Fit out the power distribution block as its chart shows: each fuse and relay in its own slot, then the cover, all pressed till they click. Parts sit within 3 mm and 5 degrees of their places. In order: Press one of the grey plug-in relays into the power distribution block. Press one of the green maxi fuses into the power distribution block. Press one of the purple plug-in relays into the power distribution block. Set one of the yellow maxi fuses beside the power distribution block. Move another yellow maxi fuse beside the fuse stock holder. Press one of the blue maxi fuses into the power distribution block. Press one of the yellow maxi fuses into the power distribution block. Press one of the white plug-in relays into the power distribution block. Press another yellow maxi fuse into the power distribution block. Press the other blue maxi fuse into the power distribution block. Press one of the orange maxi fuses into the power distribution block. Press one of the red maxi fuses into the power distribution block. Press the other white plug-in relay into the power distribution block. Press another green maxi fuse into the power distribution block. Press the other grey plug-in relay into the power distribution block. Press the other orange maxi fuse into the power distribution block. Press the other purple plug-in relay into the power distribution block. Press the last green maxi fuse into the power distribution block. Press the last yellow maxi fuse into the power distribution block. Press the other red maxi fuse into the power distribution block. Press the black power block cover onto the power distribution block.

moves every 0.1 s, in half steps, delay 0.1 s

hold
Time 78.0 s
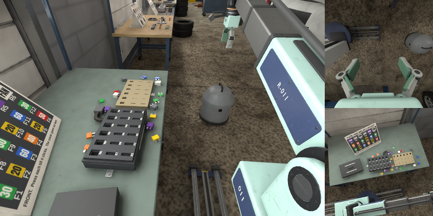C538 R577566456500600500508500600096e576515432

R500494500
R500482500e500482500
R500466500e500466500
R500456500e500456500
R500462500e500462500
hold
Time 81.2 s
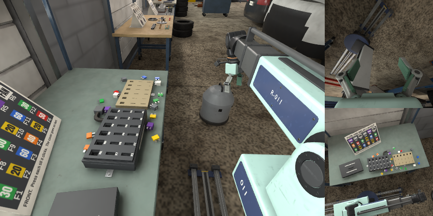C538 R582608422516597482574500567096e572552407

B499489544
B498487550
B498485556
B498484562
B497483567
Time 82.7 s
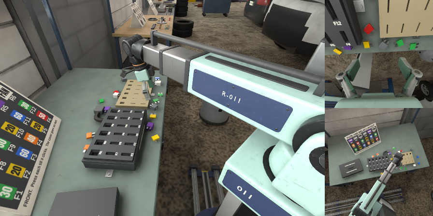C538 R477608408525597499503500600096e481552390

B486488576
B487490573
B488492569
B488493564
B489494558
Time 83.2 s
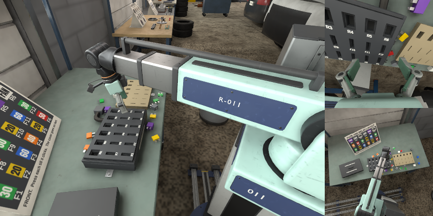C538 R454608384524597506476500597096e462552368

B490495553
B492497547
B493498540
B495498532
B496498525
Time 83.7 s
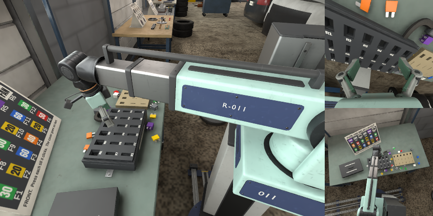C538 R444608366522597510460500592096e455552352

B497499518
B498500510
hold
hold
R511492511501506504460
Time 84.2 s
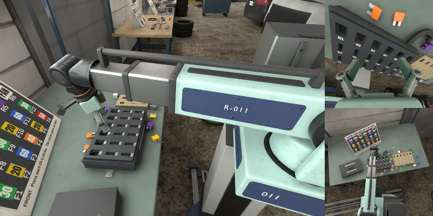C538 R443608362522597511457500590096e454552348

R526486528501516510460
R551490556502532522460
R574498581503546532460
R595508602503560541481
R606512614505568546500
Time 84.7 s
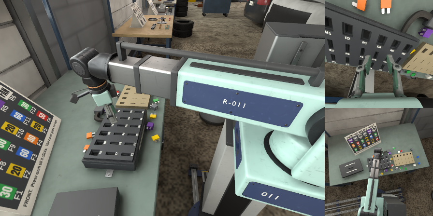C538 R453607374509599508479494598039e471550359

R612516618505574548500
R614520620506576550500
R614522620506576550500
R612526618507576548500
R603532608508572543500
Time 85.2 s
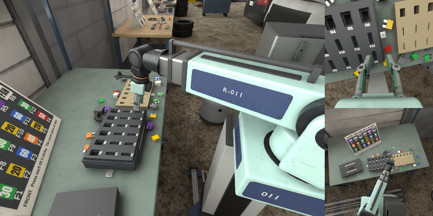C538 R476611398480597514533493594039e506555373

R591538595507566540500
R567540571506550529500
R544538548505534519500
R523528525
hold
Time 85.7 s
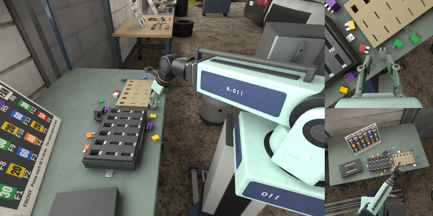C538 R489618412468591526563500578039e523563378

hold
hold
R500502500500500500500
hold
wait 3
R503514503
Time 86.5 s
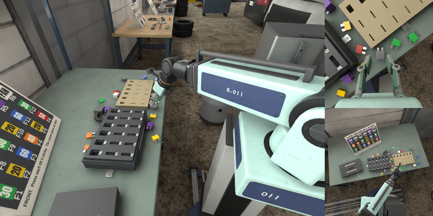C538 R489619413467591527564500577039e523564378

R505530505
R505544505
R503546503
R502540501
R500532500
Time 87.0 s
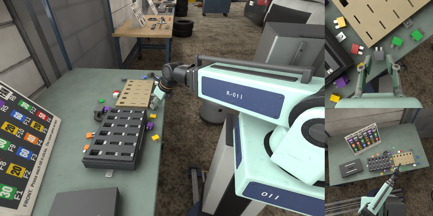C538 R490627413467591527564500577039e524570379

R500522500
R499514498
hold
R500502500
hold
